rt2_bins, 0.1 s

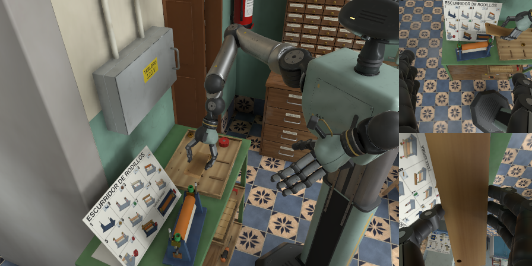R 422 -345 285, 46 18 -87, -66 72 -20, 54, tips 0 -37 145, 23 35 147, 0 35 147, -23 35 146. L 414 88 621, 40 -61 -68, -85 -53 -2, 126, tips 0 76 145, 23 -74 147, 0 -74 147, -23 -74 147. Base. Camera 890 467 1195, -39 -67 -63, -85 53 -3

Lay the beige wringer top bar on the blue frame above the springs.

0 141 143 129 126 140 129 176 128 128 128 128 128 128 128 128 128 128 128 128 128 128 128 128 128 128 0 128 128 128 128 128 128 128 128 128 128 128 128 128 128 128
